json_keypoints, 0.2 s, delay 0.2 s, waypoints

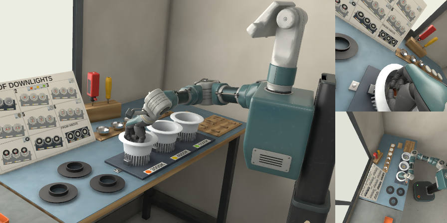R 518 -81 65, -3 0 -100, 87 -49 -3, 0, tips 17 35 106, 19 54 108, 6 43 70, -10 41 62, -21 40 56. Base. Camera 1 1110 664, 30 -89 -33, -93 -35 9
{"arm": {"points": [522.3, -80.5, 184.6, 509.7, -76.2, 64.9, 527.1, -85.9, 64.4], "thumb": [17.2, 35.1, 106.2], "index": [18.8, 54.2, 107.9], "middle": [6.5, 43.2, 69.9], "ring": [-9.5, 41.0, 61.9], "little": [-21.1, 40.2, 55.9]}, "base": [0.0, 0.0, 0.000]}

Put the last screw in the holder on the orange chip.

{"arm": {"points": [520.7, -79.8, 184.5, 507.3, -75.0, 64.7, 529.5, -87.3, 64.4], "thumb": [17.2, 31.2, 106.1], "index": [17.9, 61.2, 107.9], "middle": [6.5, 43.2, 71.9], "ring": [-9.5, 41.0, 63.9], "little": [-21.2, 40.2, 56.9]}, "base": [0.0, -0.2, -0.001]}
